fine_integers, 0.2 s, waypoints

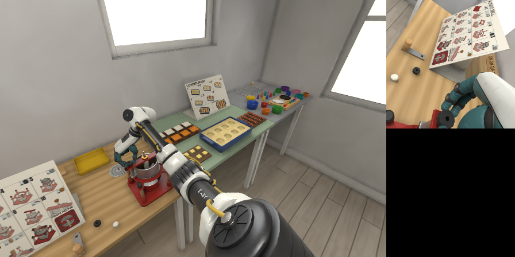R 546 -381 219, 0 0 -100, 53 85 0, 20, tips 16 29 124, 24 63 125, 6 63 125, -10 43 56, -22 42 51. Base. Camera 39 -82 746, 43 -71 -56, -86 -52 0
54583,-38143,21858,8601,30171,-29,1957,1566,2876,12443,2436,6345,12523,607,6321,12501,-1004,4311,5581,-2188,4161,5080,0,0,0

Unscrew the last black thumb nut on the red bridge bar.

54579,-38102,21949,10660,29590,-36,2375,1573,2567,12447,2441,6647,12525,607,6620,12503,-997,4271,5582,-2139,4141,5087,-5,-3,0
